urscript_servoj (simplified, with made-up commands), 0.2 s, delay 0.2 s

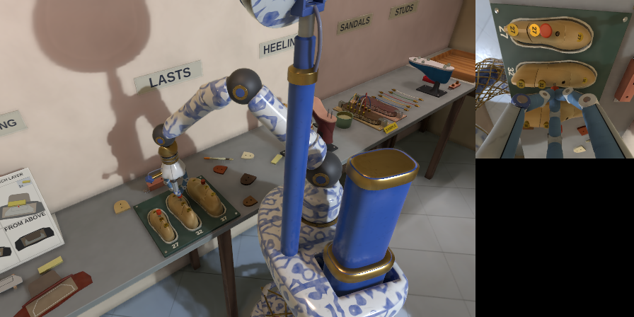R joints -56 38 4 93 -5 51 71, 320 427 126, 1 -3 -100, 99 -13 2, 0, tips 0 -8 146, 7 3 145, -6 3 145. Torso joints 535. Base. Camera -599 425 922, 78 -20 -59, -28 -96 -5
servoj([-0.9845, 0.6608, 0.0717, 1.6157, -0.0890, 0.8885, 1.2340])
rq_move(255)
set_thumb([0.000, -0.008, 0.146])
set_index([0.007, 0.003, 0.145])
set_middle([-0.006, 0.003, 0.145])
set_torso([0.535])
set_base([0.000, 0.000, 0.0000])

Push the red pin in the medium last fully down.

servoj([-0.9848, 0.6756, 0.0707, 1.6236, -0.0898, 0.8658, 1.2348])
set_thumb([0.000, -0.005, 0.145])
set_index([-0.001, 0.000, 0.140])
set_middle([0.003, 0.000, 0.140])
